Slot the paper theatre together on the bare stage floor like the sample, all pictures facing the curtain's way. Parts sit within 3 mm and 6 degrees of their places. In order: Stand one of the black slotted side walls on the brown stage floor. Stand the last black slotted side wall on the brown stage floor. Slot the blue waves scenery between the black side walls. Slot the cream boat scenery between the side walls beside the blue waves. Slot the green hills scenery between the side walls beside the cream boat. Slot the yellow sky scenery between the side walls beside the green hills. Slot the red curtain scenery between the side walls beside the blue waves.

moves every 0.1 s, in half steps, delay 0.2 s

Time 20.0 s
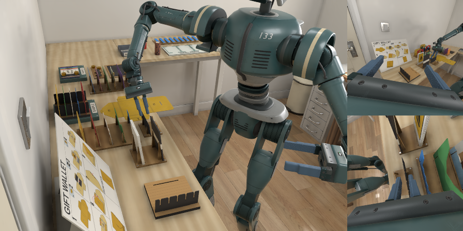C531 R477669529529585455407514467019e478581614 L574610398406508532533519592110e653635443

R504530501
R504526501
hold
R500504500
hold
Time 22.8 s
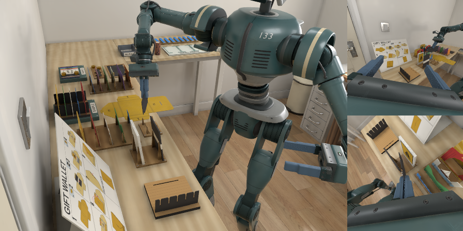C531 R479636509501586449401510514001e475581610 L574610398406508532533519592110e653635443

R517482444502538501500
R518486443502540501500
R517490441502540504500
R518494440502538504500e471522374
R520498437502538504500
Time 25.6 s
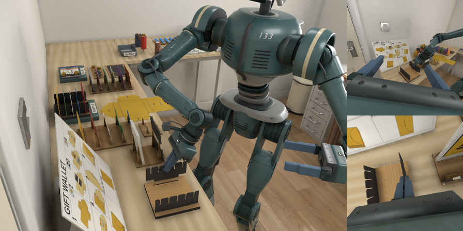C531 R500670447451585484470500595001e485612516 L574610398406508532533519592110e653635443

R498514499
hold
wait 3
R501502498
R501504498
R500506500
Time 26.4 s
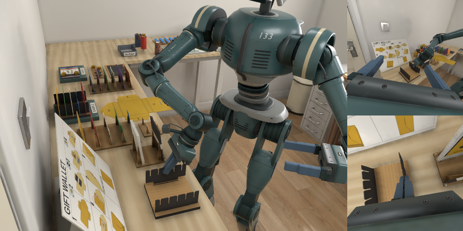C531 R500673447450585484470500595001e485613516 L574610398406508532533519592110e653635443

R500508500
R500510500
R500510500
R500510500
R500514500
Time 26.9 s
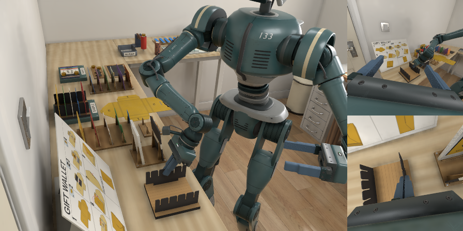C531 R500674447450585484470500595001e486613516 L574610398406508532533519592110e653635443

R498514499
R500508500
hold
hold
R500502500500500500512
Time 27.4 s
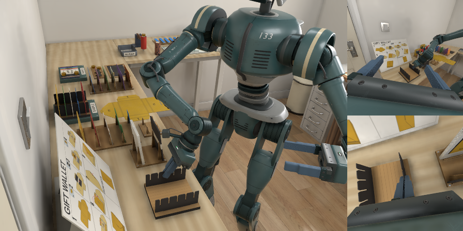C531 R500677447450585484470500595001e486614516 L574610398406508532533519592110e653635443

hold
hold
hold
hold
hold
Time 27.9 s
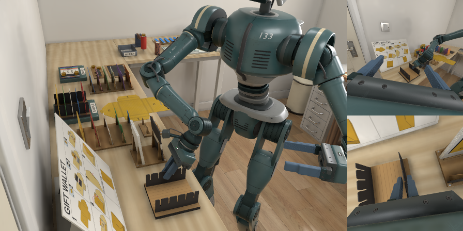C531 R500677447450585484470500595013e486615516 L574610398406508532533519592110e653635443

R500480500
R499458502
R493432502500498500500
R486416504500496500500
R470408512500488500500
R450414524501480498506
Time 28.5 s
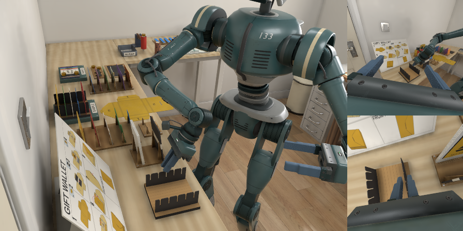C531 R498662447451585482467501595013e482609517 L574610398406508532533519592110e653635443

R427434533501472496500
R416452537501468496500
R409468542501464496500
R413476548502462494500e452462607
R419482553502462494500
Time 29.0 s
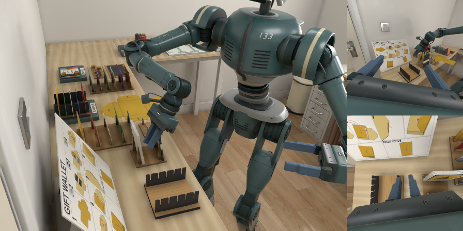C531 R480648456459587472445501584019e467598537 L574610398406508532533519592110e653635443

R425486555501462496500
R432490558501462496500
R438492563501460496500
R447496568501460496500
R452500572501460496500
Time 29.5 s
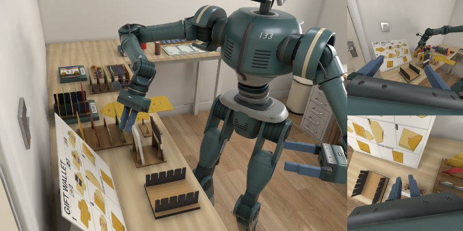C531 R460644472477589460418504557019e460591566 L574610398406508532533519592110e653635443

R460502575501462496500
R467506579501462496500
R476510584503460497500
R482512589503460497500
R490516592502460494500
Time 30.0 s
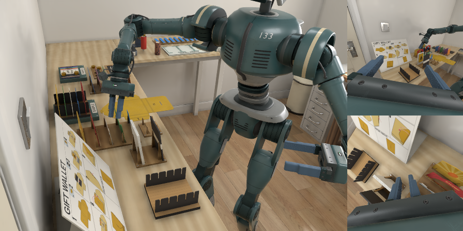C531 R451645491493589456404507529019e464588590 L574610398406508532533519592110e653635443

R494520596502460494500
R502524599501460496500
R511526604501460496500
R517530606501462496500
R519534603501464496500
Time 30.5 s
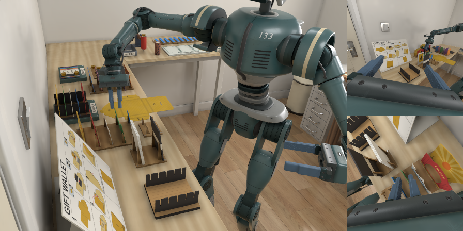C531 R451651520514590458401511490019e473584607 L574610398406508532533519592110e653635443

R518540595501466496500
R518544579503470497500
R514542553503480497500
R509534528501490498500
R504520511
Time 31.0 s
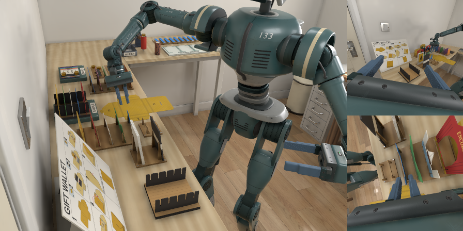C531 R456661539526590464406514468019e479580616 L574610398406508532533519592110e653635443

hold
hold
hold
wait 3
R500512500
R503524500
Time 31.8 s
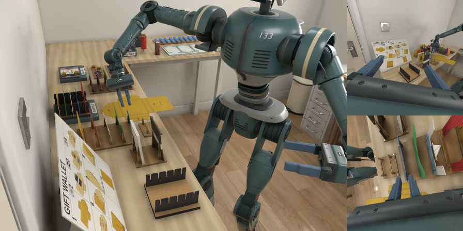C531 R456663540526590464407514467019e479580615 L574610398406508532533519592110e653635443

R504532501500502500500
R503530503
R505530504
R504526501
R503516500
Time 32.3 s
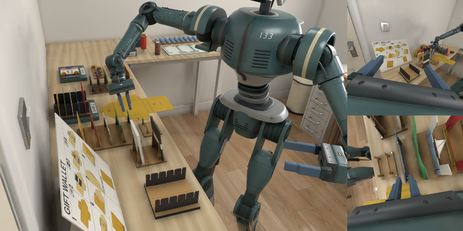C531 R457671541526590464407514467019e477581614 L574610398406508532533519592110e653635443

hold
hold
R500500500499500502481
hold
R500500500500500500500
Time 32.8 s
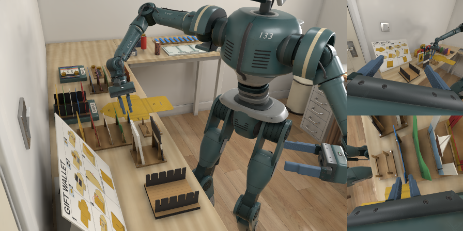C531 R457673541525590464406513467012e477582613 L574610398406508532533519592110e653635443

hold
hold
hold
R497480500
R494458498
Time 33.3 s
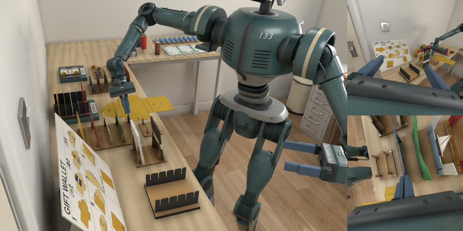C531 R457672541526590464407514467001e477582613 L574610398406508532533519592110e653635443

R490432497
R489414494e518488522
R488400490e515494520
R487392484
R490392477
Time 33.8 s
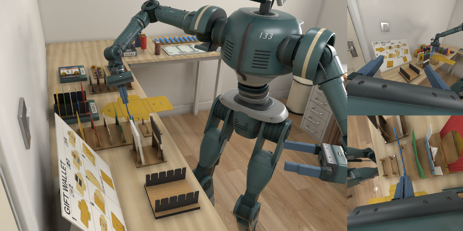C531 R455651539525590464406513467001e481579618 L574610398406508532533519592110e653635443

R498394468500500500500
R505402450499500502500
R513414436
R521432420500500503500
R530450409499500504500
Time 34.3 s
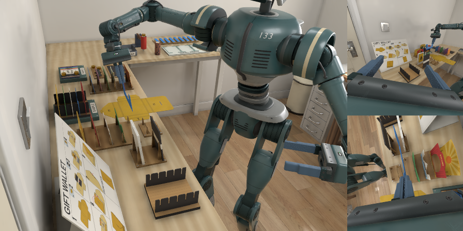C531 R456626527525590463406512467001e478579615 L574610398406508532533519592110e653635443

R539466401
R543476399497502503500
R548488400499502504500
R551496402498502506500e465508420
R555508403e469502421
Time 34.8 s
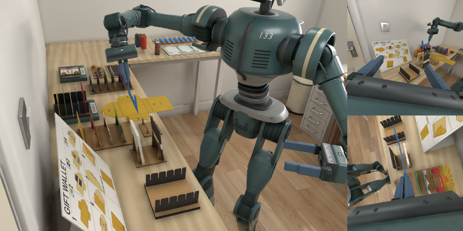C531 R465619504521590463406509468001e467583597 L574610398406508532533519592110e653635443

R558518406497500503500e474504415
R560528410497500503500e480514417
R562534417497502503500
R565542419497502503500
R564548424499500504500
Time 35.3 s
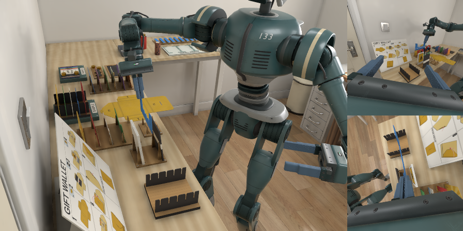C531 R481624479518591461405506469001e460585574 L574610398406508532533519592110e653635443

R564554428499500504500
R565560432497500503500
R564562436497502503500
R561566441497502503500
R554568449497500503500
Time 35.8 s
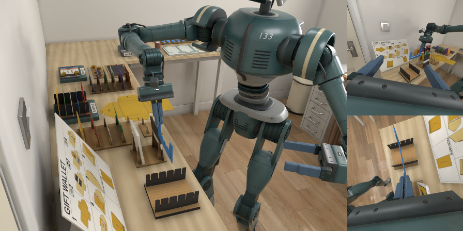C531 R498639460515591461405502470001e462593552 L574610398406508532533519592110e653635443

R544566458
R529554474499500502500
R514540486
R504522495
R501506498
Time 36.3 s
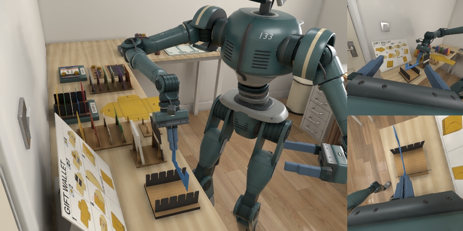C531 R508655451513591460405500470001e466601540 L574610398406508532533519592110e653635443

hold
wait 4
R500512500
R503526500
R503532500499500502500e503508500
R500528500
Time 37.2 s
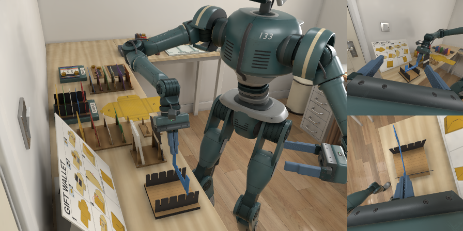C531 R508658450513591460405500470001e467603540 L574610398406508532533519592110e653635443

R499526502
R499524502
R500514500
hold
hold
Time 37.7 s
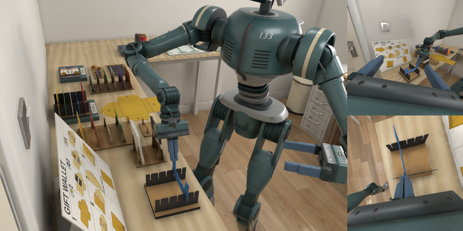C531 R508663451512590459405499470001e468605540 L574610398406508532533519592110e653635443

hold
R501502498
R501508498
R501518498
R500524500
R502528501
R502526501
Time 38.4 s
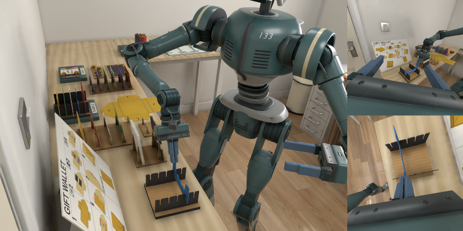C531 R508666450512590459405499470001e468606539 L574610398406508532533519592110e653635443

R500520500
R498514499
R500508500
R500504500
hold
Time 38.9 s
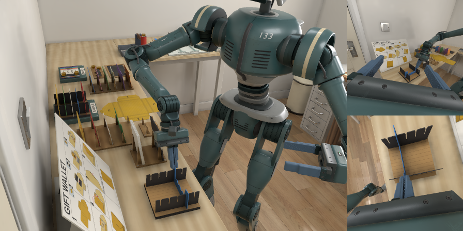C531 R508671450512590459405499470001e469609539 L574610398406508532533519592110e653635443

hold
R500500500500500500512
hold
hold
hold
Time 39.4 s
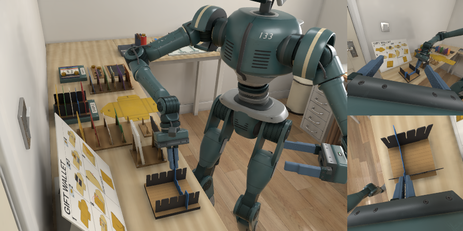C531 R508672450512590459405499470013e469609539 L574610398406508532533519592110e653635443

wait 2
R500482500
R499462502
R493438505
R484424513501500498500
R465420531503498497500
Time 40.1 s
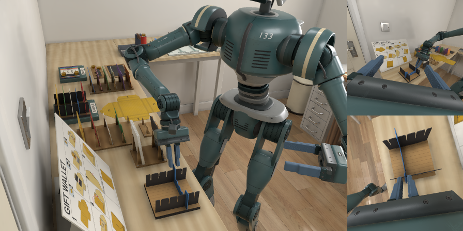C531 R508664451512590459405499470013e468606540 L574610398406508532533519592110e653635443

R447430547504498498506
R434446560504498498500
R427460565505498497500
R423470569507498495500e485468583
R422478571507500498500
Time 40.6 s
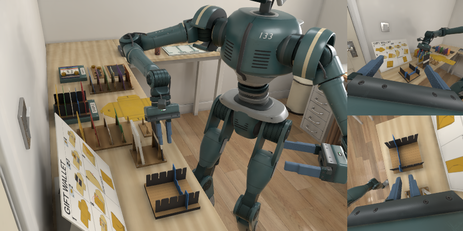C531 R496649462514591461405501469019e462596555 L574610398406508532533519592110e653635443

R422486571507500498500
R419492571505498497500
R418498573505498497500
R418504573505498497500
R419512571507498498500
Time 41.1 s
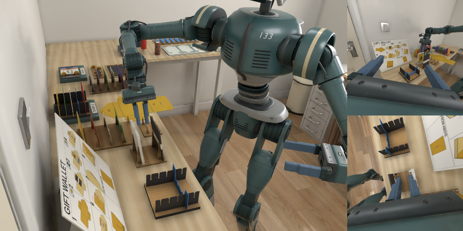C531 R473644482518592466406506468019e461591576 L574610398406508532533519592110e653635443

R421518569507500498500
R422526571507500498500
R423530569505498497500
R425536568505498497500
R429540566505498497500
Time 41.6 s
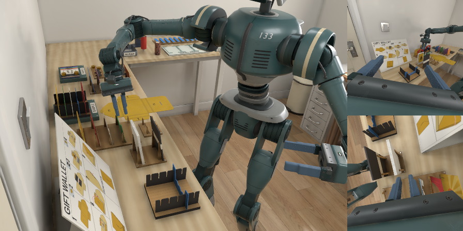C531 R454648499520594471406510467019e464590588 L574610398406508532533519592110e653635443

R438546558
R450550549503500500500
R469546532503500500500
R486536517503500500500e498502493
R496520505
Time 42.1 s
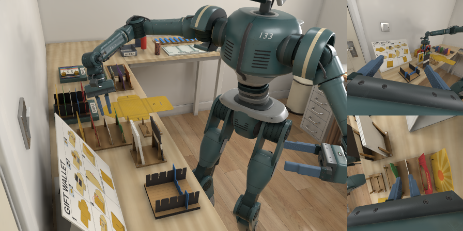C531 R438661515523594475407514467019e465592590 L574610398406508532533519592110e653635443

hold
hold
hold
hold
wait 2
R503512500
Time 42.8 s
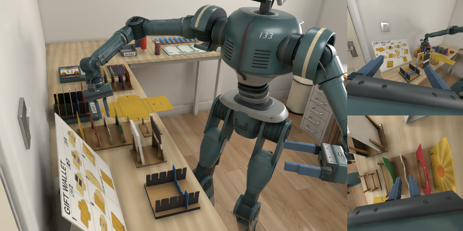C531 R437663516523594475407514467019e465592590 L574610398406508532533519592110e653635444

R506524502499502502500
R506532502
R504530501
R504530501
R504526501
R503516503
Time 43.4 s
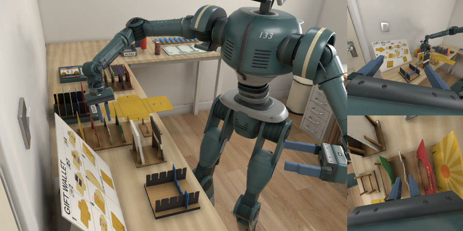C531 R438671516522594475406513467019e465594589 L574610398406508532533519592110e653635444

hold
R500500500
R498500499500500500481
hold
hold
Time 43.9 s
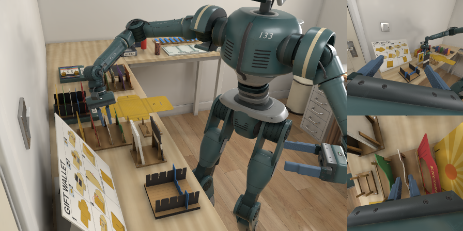C531 R439673516522594475406513467014e465594589 L574610398406508532533519592110e653635444

hold
hold
hold
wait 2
R498482499
R497460497
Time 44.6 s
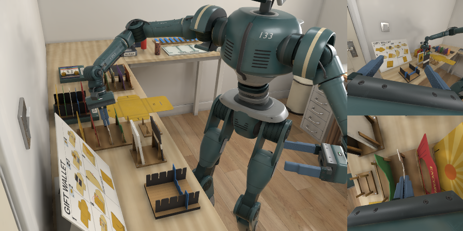C531 R439673516522594475406513467001e465594589 L574610398406508532533519592110e653635444

R491434495
R492420488
R501426454
R516446420500500503500
R525464399
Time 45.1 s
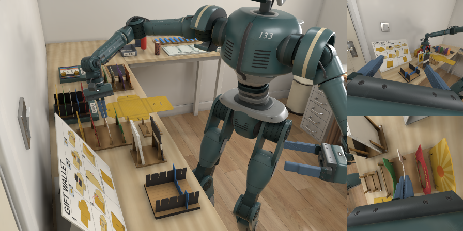C531 R437658514522594474406513468001e464591589 L574610398406508532533519592110e653635444

R530474396499502504500
R535482397e488500429
R539484398497500503500
R544484402497500503500
R550486404499502504500
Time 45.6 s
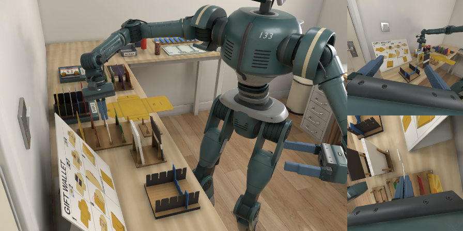C531 R446650485519595474406510468001e461592570 L574610398406508532533519592110e653635443

R557488407499502504500
R563490409499500504500
R571490416497500503500
R574492421497502503500
R580492426499502504500
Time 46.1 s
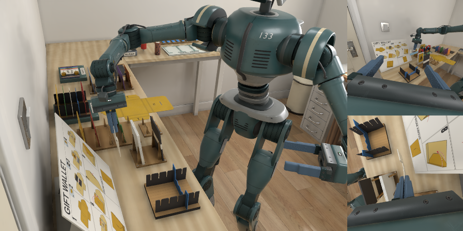C531 R459647463516595473405507469001e462592551 L574610398406508532533519592110e653635443

R585494430499500504500
R590496437499500504500
R594498445497500503500e523496439
R596500449497500503500e526492439
R595502453497502503500
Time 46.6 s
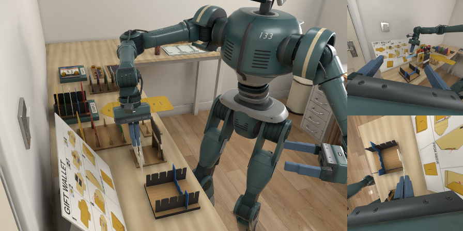C531 R481645445512595472405503469001e467592533 L574610398406508532533519592110e653635443

R589512456497502503500
R577520465
R552528478499500502500
R527528489
R508520496
